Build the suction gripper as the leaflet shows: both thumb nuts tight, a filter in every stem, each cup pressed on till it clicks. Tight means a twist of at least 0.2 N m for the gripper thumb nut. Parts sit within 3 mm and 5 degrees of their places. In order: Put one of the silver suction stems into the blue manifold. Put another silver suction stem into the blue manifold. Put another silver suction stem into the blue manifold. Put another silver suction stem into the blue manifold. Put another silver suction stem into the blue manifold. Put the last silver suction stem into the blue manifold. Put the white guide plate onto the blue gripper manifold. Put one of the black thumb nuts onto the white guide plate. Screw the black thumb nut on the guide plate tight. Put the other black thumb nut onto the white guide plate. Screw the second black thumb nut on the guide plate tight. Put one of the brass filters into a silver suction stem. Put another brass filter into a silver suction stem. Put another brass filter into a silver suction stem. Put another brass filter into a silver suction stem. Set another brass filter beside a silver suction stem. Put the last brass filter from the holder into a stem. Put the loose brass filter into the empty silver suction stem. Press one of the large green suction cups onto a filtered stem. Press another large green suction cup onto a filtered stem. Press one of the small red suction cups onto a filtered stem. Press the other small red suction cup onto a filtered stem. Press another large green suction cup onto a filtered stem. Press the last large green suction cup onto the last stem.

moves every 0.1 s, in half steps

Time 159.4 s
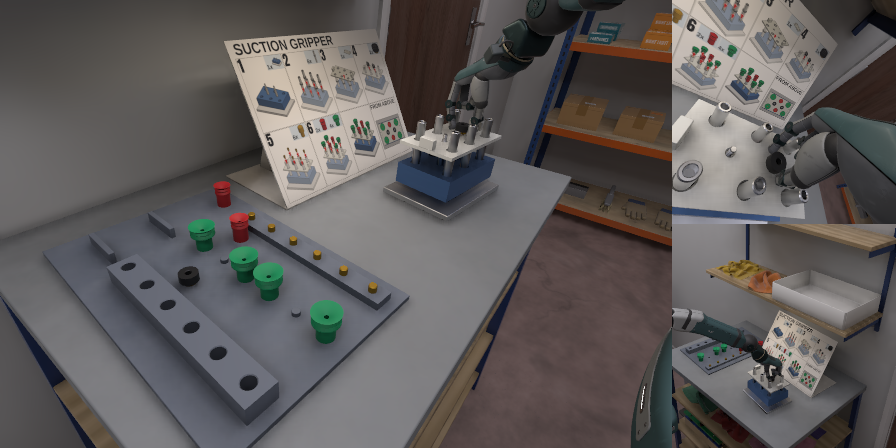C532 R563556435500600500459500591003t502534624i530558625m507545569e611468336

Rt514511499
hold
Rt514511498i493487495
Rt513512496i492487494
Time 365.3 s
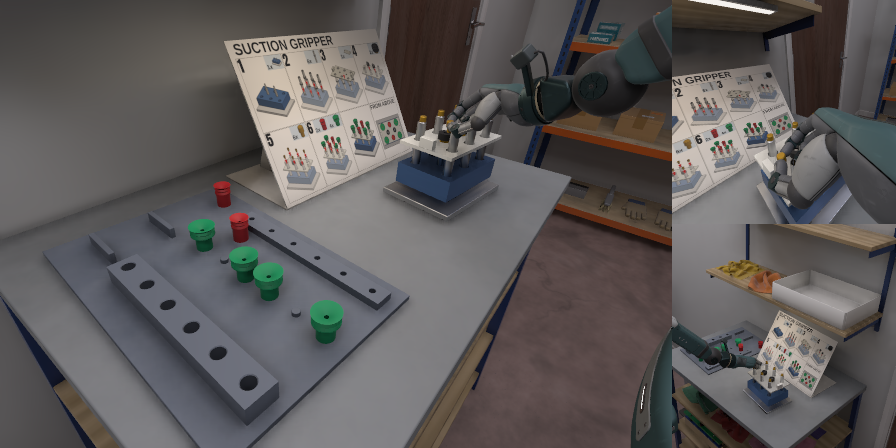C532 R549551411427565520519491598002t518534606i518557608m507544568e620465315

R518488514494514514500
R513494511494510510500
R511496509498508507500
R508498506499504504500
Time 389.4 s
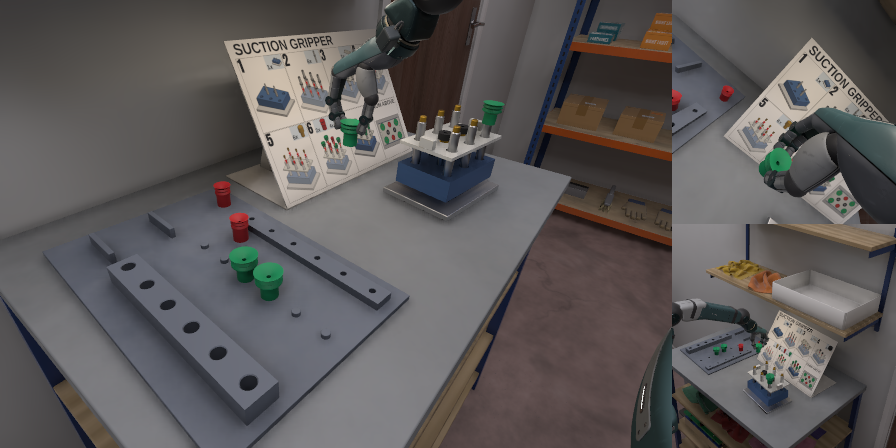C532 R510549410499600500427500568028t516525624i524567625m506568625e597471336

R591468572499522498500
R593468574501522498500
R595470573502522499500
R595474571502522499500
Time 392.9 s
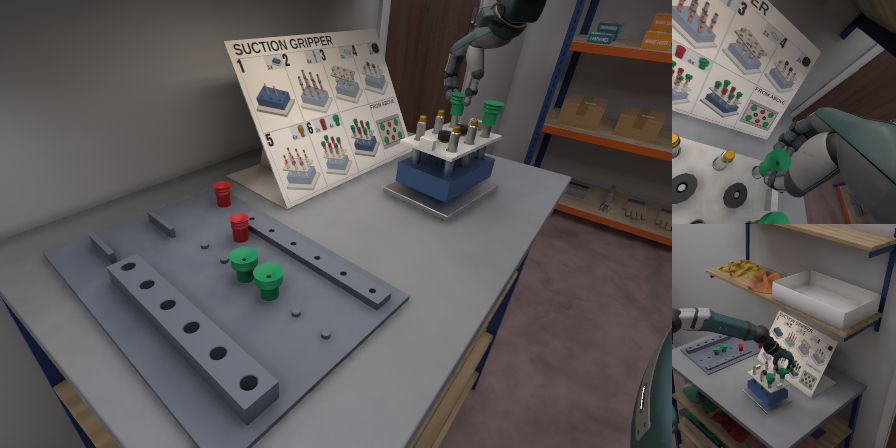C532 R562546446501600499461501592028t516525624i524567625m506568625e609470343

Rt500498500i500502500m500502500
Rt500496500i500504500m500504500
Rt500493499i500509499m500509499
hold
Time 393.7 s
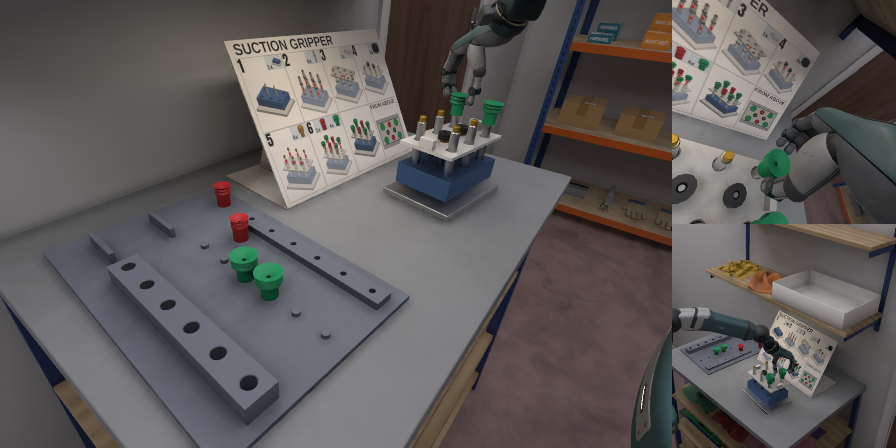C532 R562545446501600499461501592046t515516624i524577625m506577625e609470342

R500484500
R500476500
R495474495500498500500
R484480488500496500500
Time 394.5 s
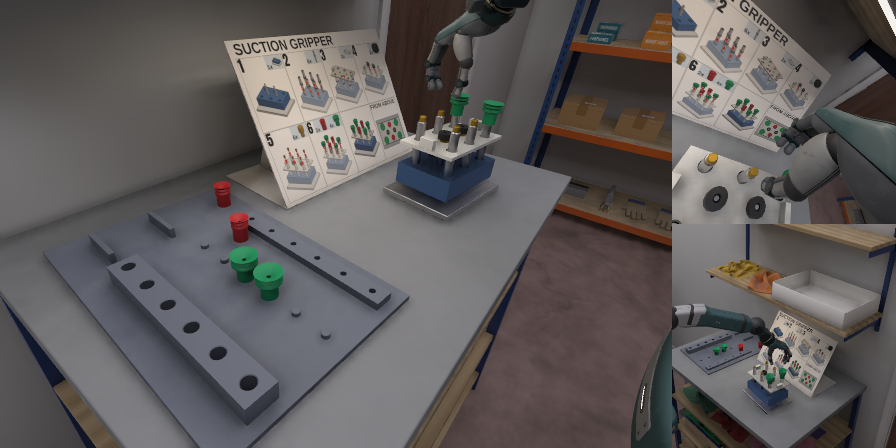C532 R550541438501600500452501588045t515517624i524577625m506577625e608469339

R411522435500478500500
R409524434500478500500
R411526433501480502500
R410528432499480502500
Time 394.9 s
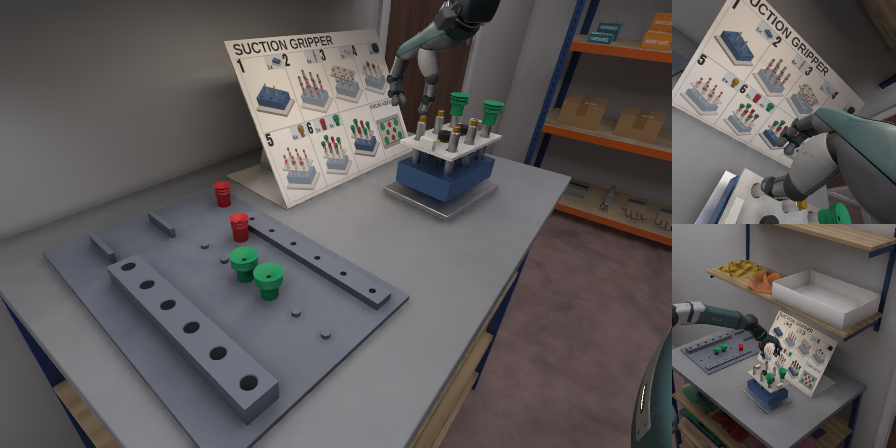C532 R533546425501600500439500579045t515517624i524577625m506577625e604469337

R410528432498478501500
R410528432500478500500
R410530432501478502500
R412532431501480502500
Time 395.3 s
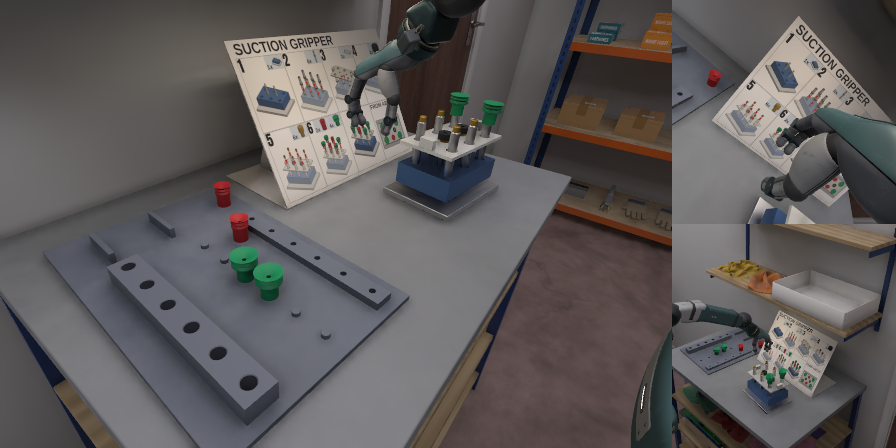C532 R515552411501600500427500569045t515517624i524577625m506577625e599470336

R412532431498480501500
R410530432498480501500
R410530432501480502500
R412530431501480502500
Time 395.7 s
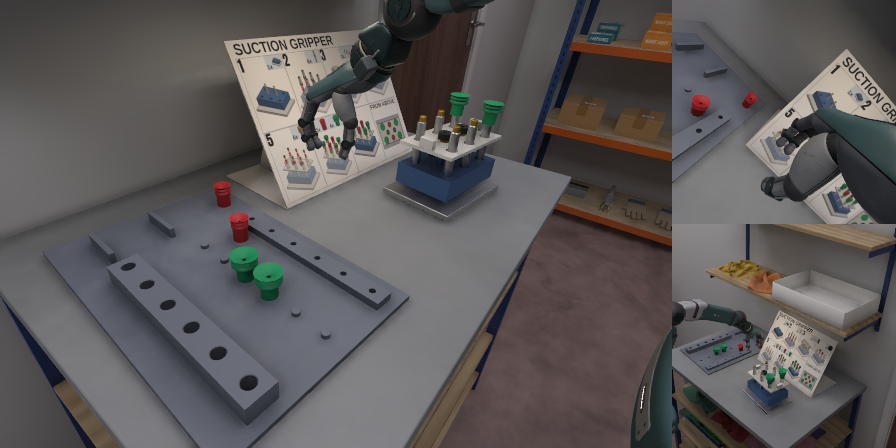C532 R497559398501600500418501558045t515517624i524577625m506577625e591473337

R412528431501482502500
R410528432501482502500
R412526431501482502500
R415526434500484500500
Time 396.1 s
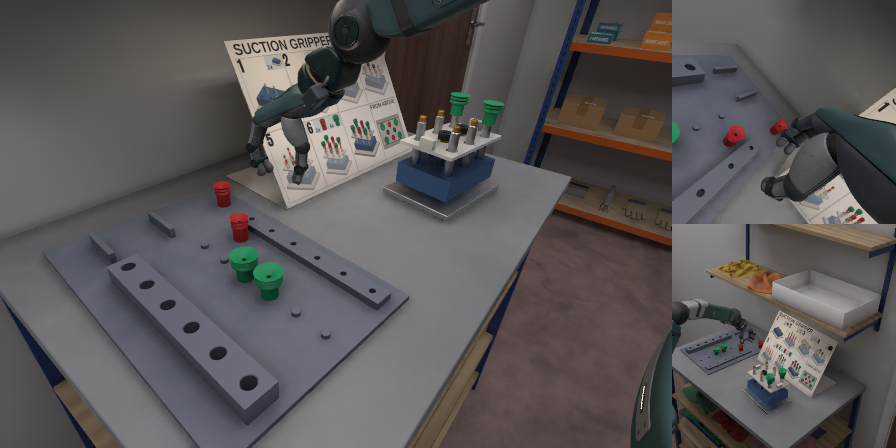C532 R479564385500600500411500546045t515517624i524577625m506577625e580478336

R425524440500486500500i499499501
R439524451501488502500
R456520462501492502500
R473518476
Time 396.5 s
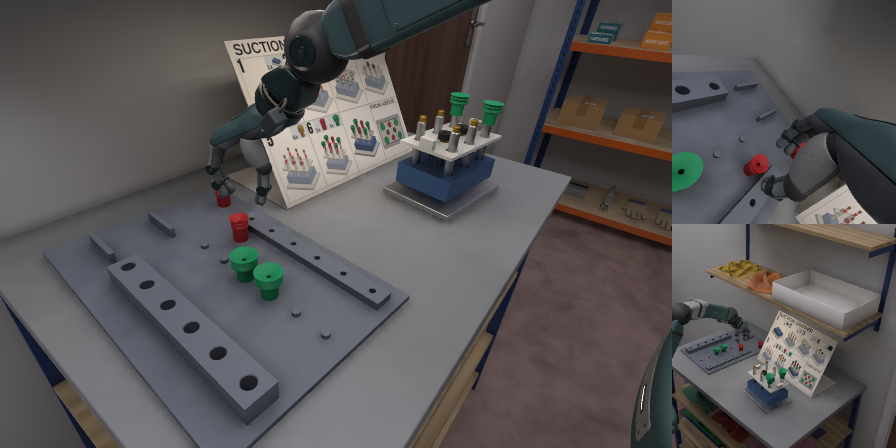C532 R469568377500600500408500540045t515517624i524576626m506577625e572483336

R486514487500498500500
R494506493
hold
hold
hold
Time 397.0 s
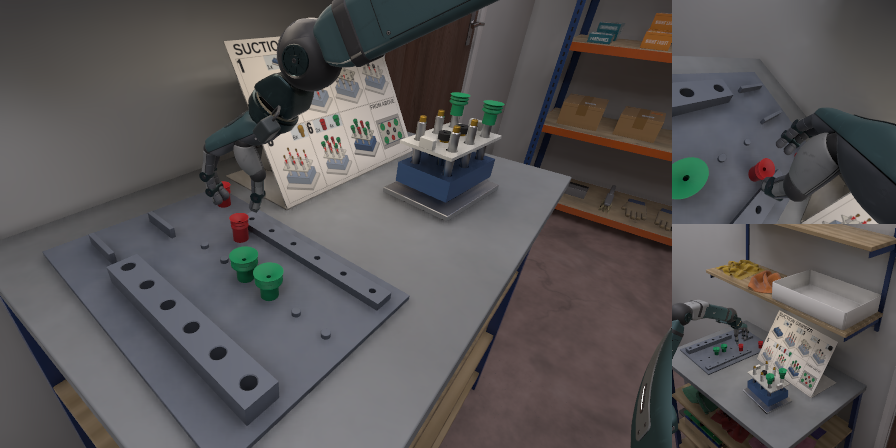C532 R467570375500600500408500539045t515517624i523576626m506577625e570484336

R501512502t500505500i500494500m500495500
R501524502
R500534500i500494500m500495500
R500534500t500504500i500494500m500495500
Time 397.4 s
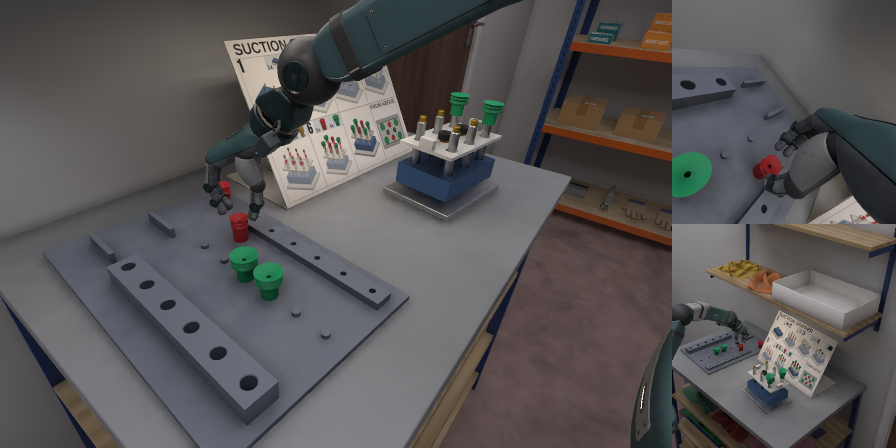C532 R467574375500600500408500539035t515521624i523571626m506572625e569485336

R500530500i500494500m500495500
R500522500t500503500i500493499m500495500
R502510499t500504500i500493499m500495500
R502502499i500494500m500495500
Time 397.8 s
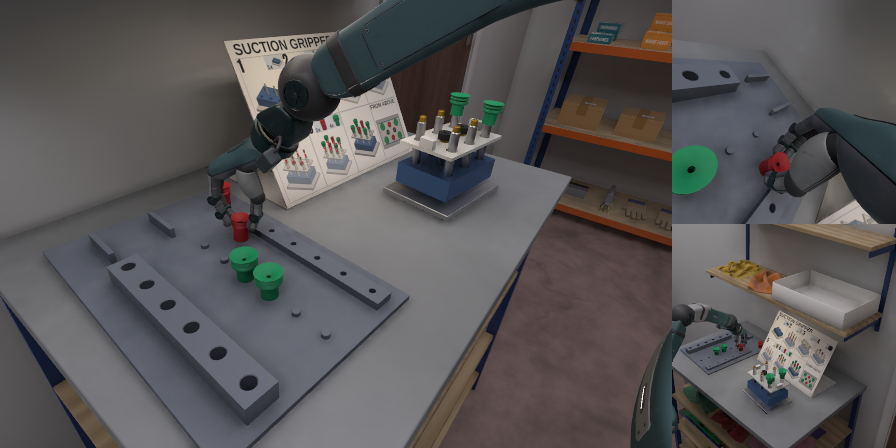C532 R467579375500600500408500539024t516525624i524562625m506565625e568487337

Rt500504500m500495500
Rt500499500i500501500m500495500
Rt500504499i500497499m500498499
Rt501514496i499492497m500494497
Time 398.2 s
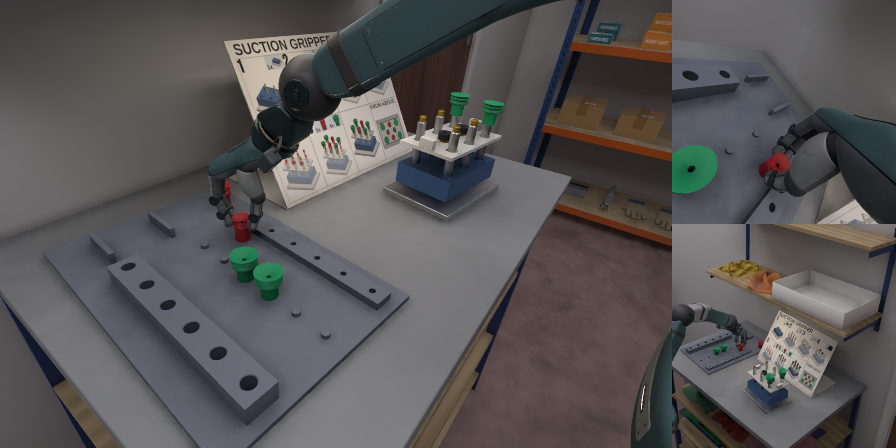C532 R467579375500600500408500539021t516525624i524560625m506562626e568487337

Rt501517496
Rt501518496i499492498m499493497
Rt501518495i498492497m499492496
Ri498491497
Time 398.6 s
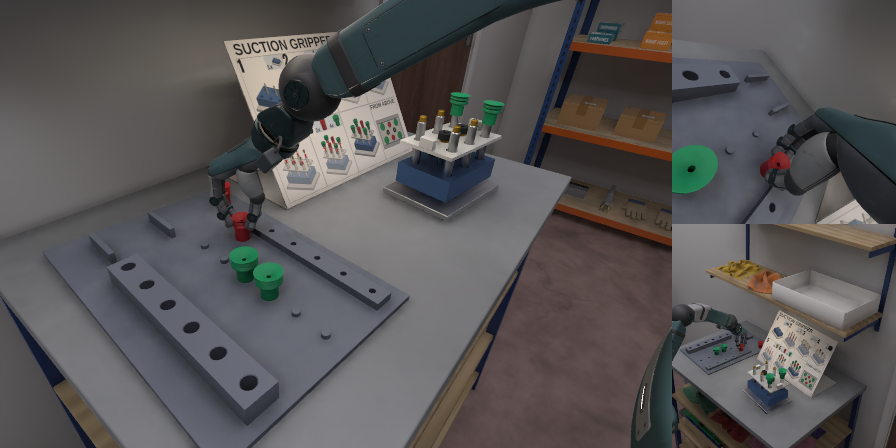C532 R467579375500600500408500539018t516528624i524559625m506562625e568487337

hold
R500492500
R501482502
R507474504500502500500
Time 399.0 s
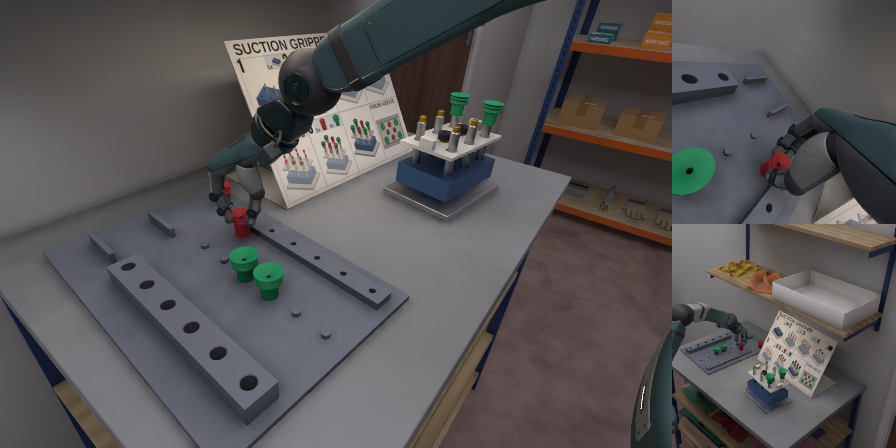C532 R467577375500600500408500539018t516528624i524559625m506562625e568486336

R517470510t501519494m500491496
R539466520500506500500i498490496
R560464531500510500500
R580466542500514500500t501520494
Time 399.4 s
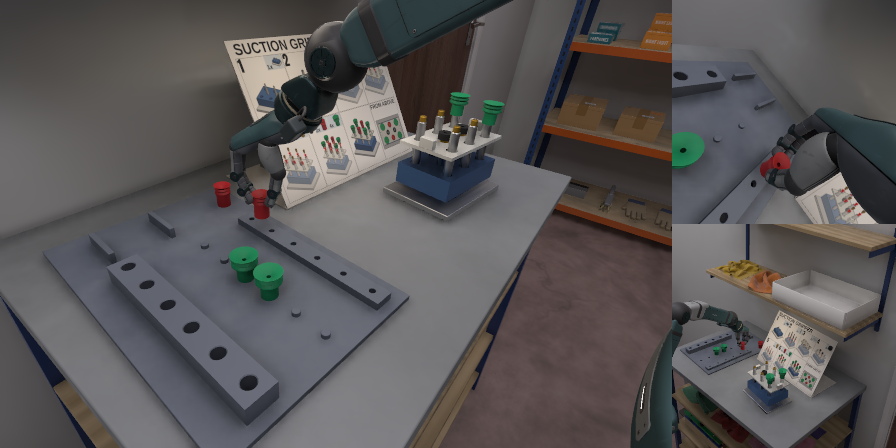C532 R476570380500600500410500544018t515528624i524559625m506562625e575481336

R592466547500516500500t501522493i498489496m499490496
R597464552500516500500t502524492i498488496m499489496
R600464553499518498500m499489495
R600462553499518498500
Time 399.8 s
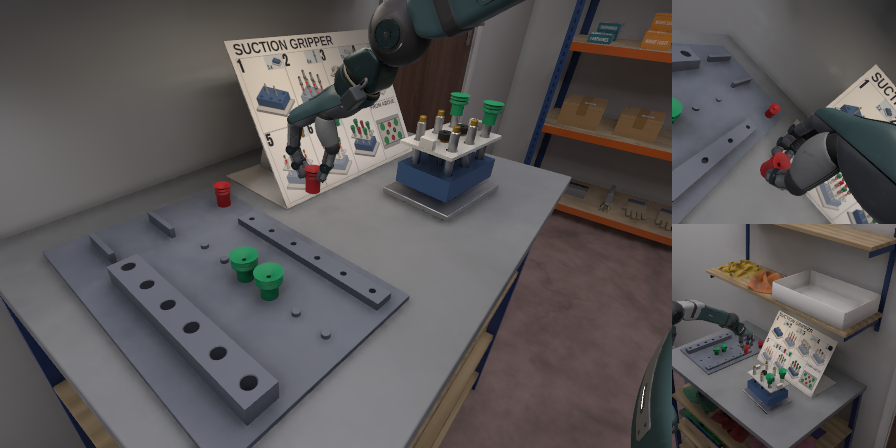C532 R496563390499600500416500554017t515528624i524559625m506562625e588474334

R600462553499520498500m500488495
R600460555499520498500
R600460555499520498500
R601458557499522498500
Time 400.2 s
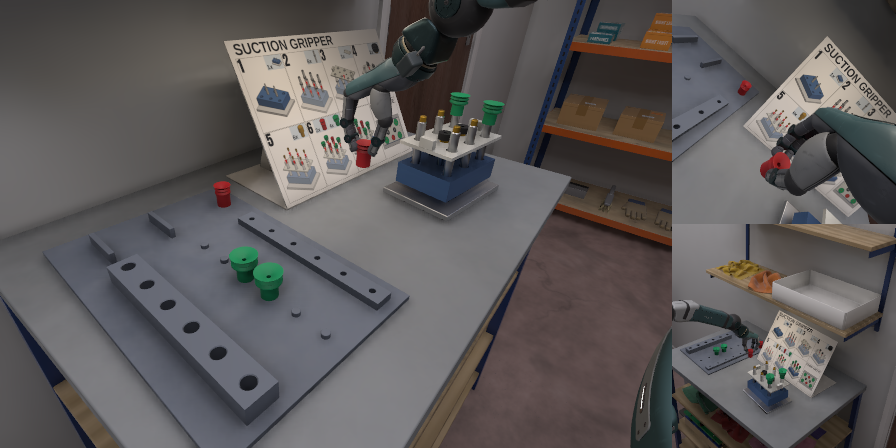C532 R513556398499600500424500564017t515528624i524559625m506562625e601469331

R601458557499522498500
R599460558499522498500
R601462557501522498500
R605464556502524499500
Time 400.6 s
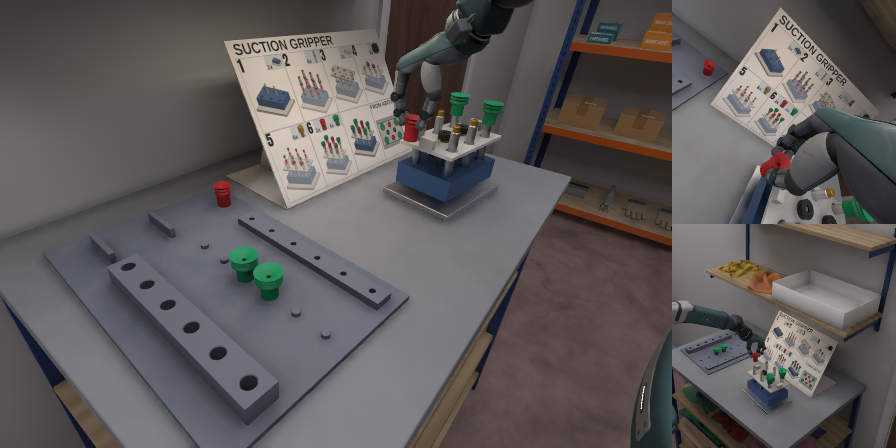C532 R536546410500600500436500577017t515528624i524559625m506562625e610466327

R606464553500526500500
R603468550499524498500
R598472545499522498500
R583478537499520498500
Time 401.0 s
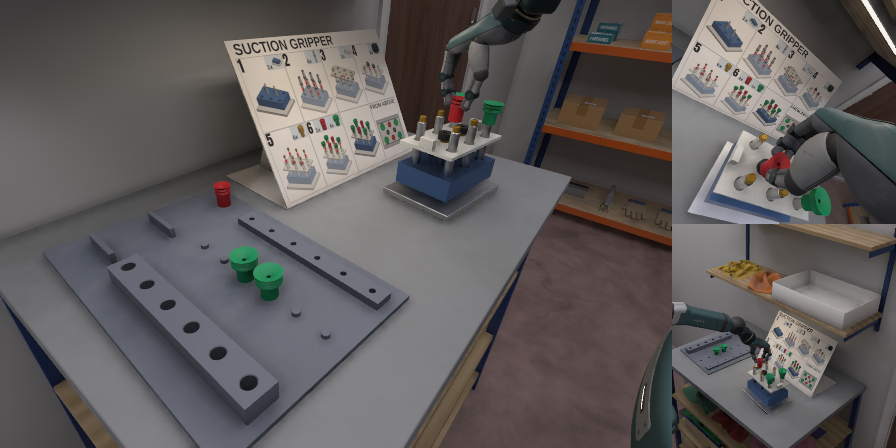C532 R555540419500600500450500587017t515528624i524559625m506562625e615465323

R566484529500516500500
R548490522501510498500
R533496516501506498500
R519498509
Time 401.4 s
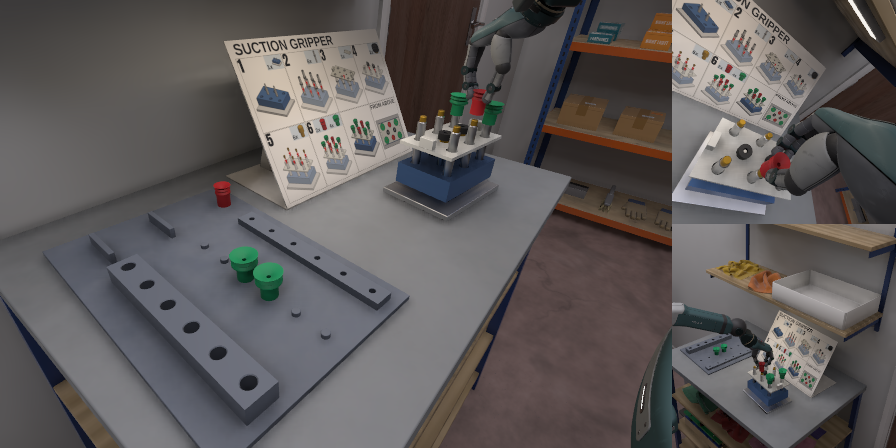C532 R563539423500600500456500590017t515528624i524559625m506562625e617465321

R507500504500502500500
R502500501
hold
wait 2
R499508502496504501500
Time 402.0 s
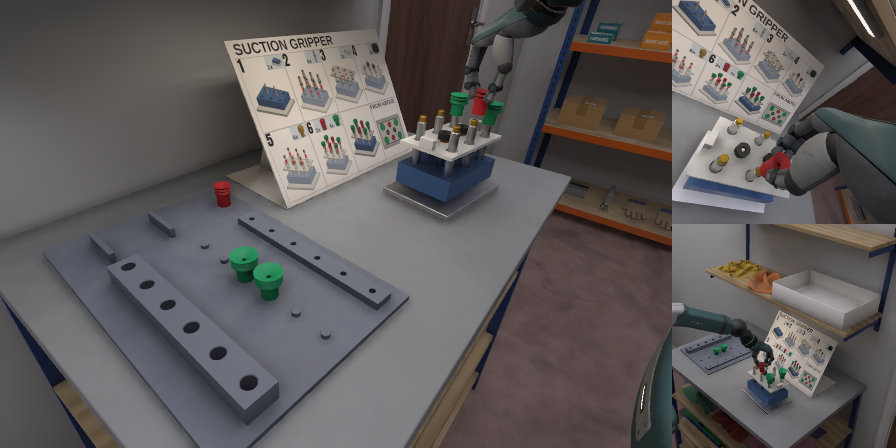C532 R564539423500600500457500590017t515528624i524559625m506562625e617465321

R497518503492506502500
R497524503
R498522501498502501500
R499520498
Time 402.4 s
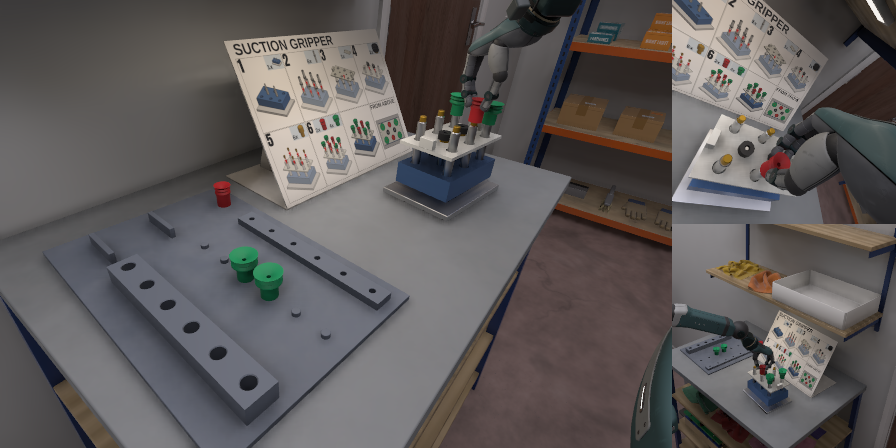C532 R563543423499600497459503591017t515528624i524559625m506562625e616465324

R502520499
R500520500
R500518500
R500520500
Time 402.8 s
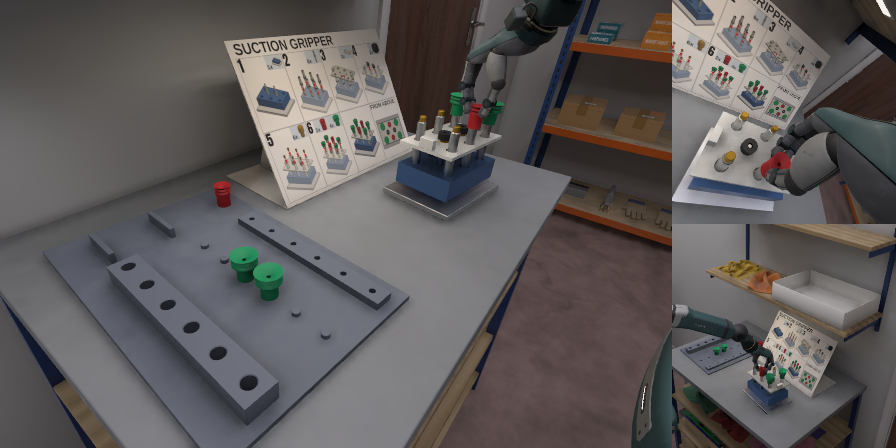C532 R563545423499600497459502591017t515528624i524559625m506562625e616465324

hold
R500504500
R499494498
R500492500
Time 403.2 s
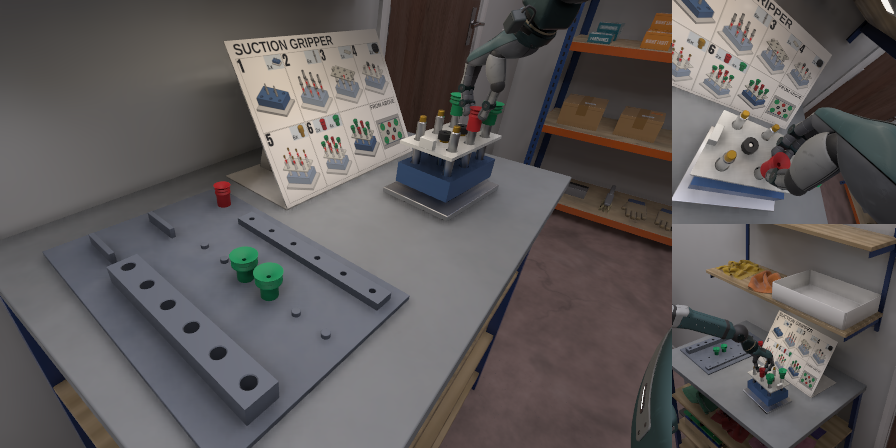C532 R563546423499600497459503591017t515528624i524559625m506562625e616465324

hold
hold
Ri497487495
R500500500
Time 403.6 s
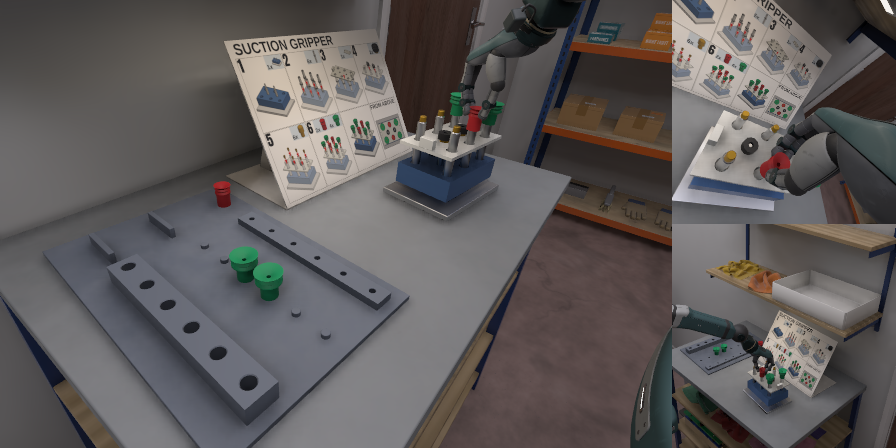C532 R563546423499600496459503591018t515528624i524559625m506562625e616465324

hold
hold
hold
Rt502520494i499489496m500490496
R502496499t501509498i500495498m500496498
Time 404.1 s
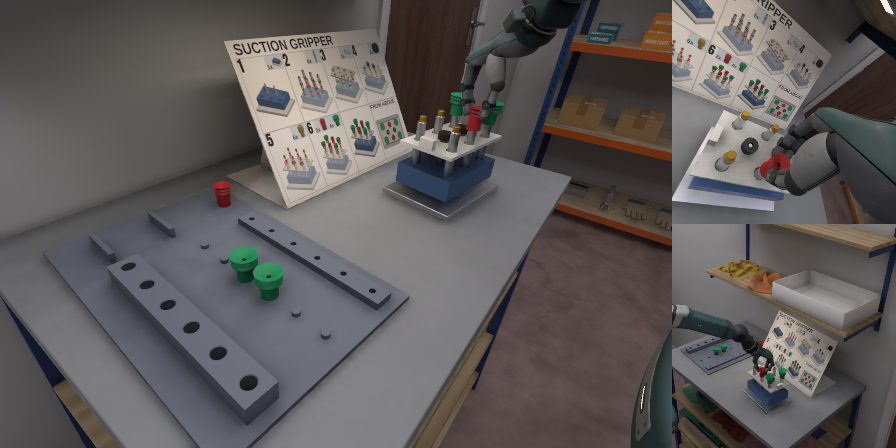C532 R563546423499600497459503591018t515528624i523559625m506562625e616465324

R502494499t500499500i500501500m500501500
Rt500497500i499503500m500503500
Rt500496500i500504500m500504500
Rt500487500i499514500m500514500
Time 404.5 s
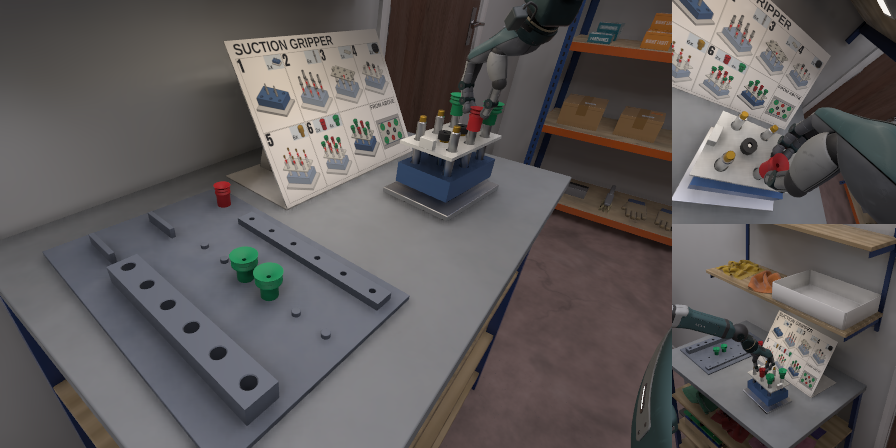C532 R563545423499600497460503591024t515525624i523562625m506565626e616465324

Rt500489500i500516500m500512500
Rt500494500i500512500
hold
hold
Rt500501500
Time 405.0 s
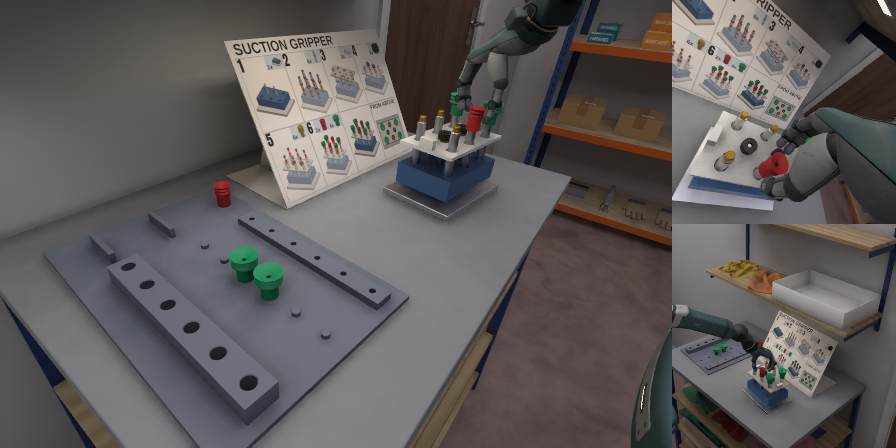C532 R563545423499600497460503591046t515516624i523577626m506577626e616465324

R500496500
R500490500
R500480500
R498472499
